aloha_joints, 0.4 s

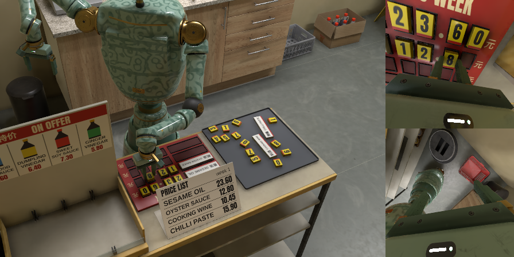R joints 22 125 -21 138 -89 77 -170, 273 -388 1100, 0 0 -100, 0 -100 0, 110. L joints 42 10 -32 75 72 -128 114, 518 161 842, 0 1 -100, 64 -77 -1, 29. Torso joints 369. Base. Camera 1574 554 2140, -72 -15 -68, -22 97 3
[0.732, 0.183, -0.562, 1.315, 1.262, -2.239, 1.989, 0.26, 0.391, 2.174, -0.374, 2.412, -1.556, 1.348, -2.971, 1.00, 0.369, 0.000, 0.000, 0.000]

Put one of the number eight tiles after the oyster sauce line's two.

[0.730, 0.181, -0.570, 1.290, 1.235, -2.196, 1.958, 0.40, 0.390, 2.174, -0.372, 2.412, -1.556, 1.349, -2.971, 1.00, 0.369, 0.000, 0.000, 0.000]
